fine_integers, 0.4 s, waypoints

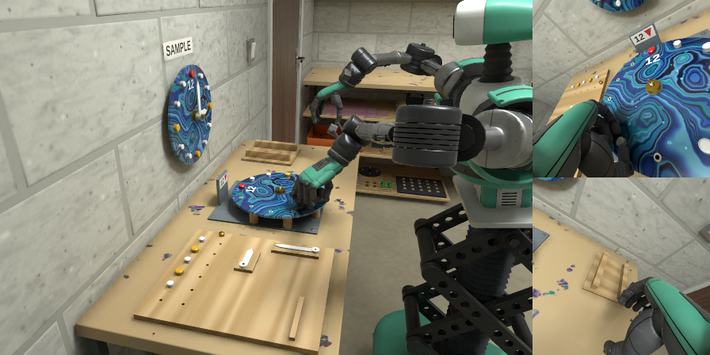R 470 -214 155, -1 0 -100, 96 -27 -1, 60, tips 15 9 124, 21 84 126, 4 85 125, -12 85 121, -28 87 109. L 457 171 43, 1 0 -100, -86 -51 -1, 10, tips 17 -29 106, 17 -65 108, 6 -44 73, -10 -41 64, -21 -39 58. Base. Camera 349 1050 528, 23 -88 -42, -97 -25 0
46973,-21399,15512,-24974,-18958,167,6030,1485,910,12423,2058,8416,12582,383,8463,12549,-1243,8513,12132,-2772,8695,10934,45716,17091,4304,-27283,15508,-68,983,1739,-2947,10643,1742,-6482,10819,646,-4377,7313,-985,-4056,6421,-2115,-3862,5756,0,0,0

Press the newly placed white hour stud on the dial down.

46969,-21407,15513,-24975,-18958,167,5999,1486,901,12429,2053,8400,12583,388,8469,12545,-1278,8524,12168,-2704,8729,10939,47179,17951,4741,-27286,15504,-65,961,1738,-2868,10609,1719,-6469,10808,646,-4377,7413,-988,-4039,6587,-2122,-3861,5905,8,-7,-1
